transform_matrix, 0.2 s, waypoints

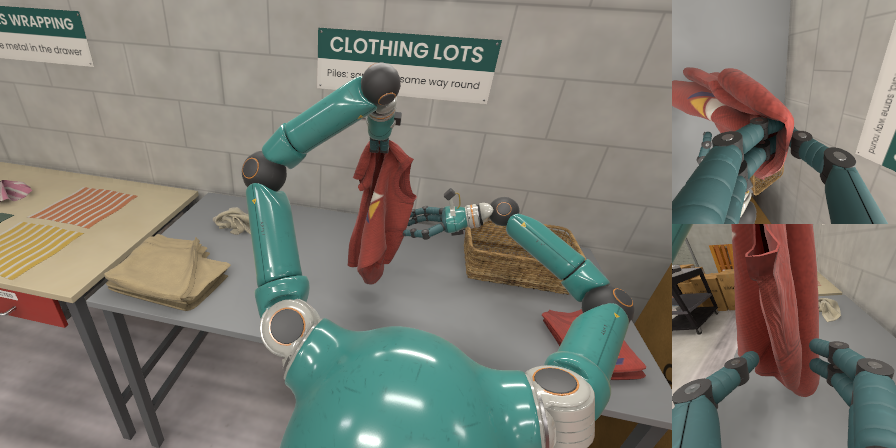R 519 77 285, -9 93 -34, 100 9 0, 52, tips 0 -35 145, 12 34 147, -12 35 147. L 497 173 511, 70 7 -71, 70 7 71, 0, tips 0 5 146, 12 -6 147, -12 -5 148. Base. Camera -399 9 828, 82 24 -52, 31 -95 4
right matrix: -0.033 0.996 -0.088 0.519 0.343 0.094 0.935 0.077 0.939 0.001 -0.345 0.285; gripper: 0.052; thumb: 0.000 -0.035 0.145; index: 0.012 0.034 0.147; middle: -0.012 0.035 0.147
left matrix: -0.103 0.705 0.702 0.497 0.995 0.073 0.073 0.173 0.000 0.706 -0.709 0.511; gripper: 0.000; thumb: 0.000 0.005 0.146; index: 0.012 -0.006 0.147; middle: -0.012 -0.005 0.148
base: 0.000 0.000 0.000

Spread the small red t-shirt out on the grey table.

right matrix: -0.033 0.996 -0.085 0.522 0.343 0.091 0.935 0.086 0.939 0.001 -0.345 0.280; thumb: 0.000 -0.036 0.146
left matrix: -0.103 0.705 0.702 0.497 0.995 0.074 0.073 0.173 0.000 0.705 -0.709 0.510; thumb: 0.000 -0.023 0.128; index: 0.012 0.016 0.136; middle: -0.012 0.019 0.135
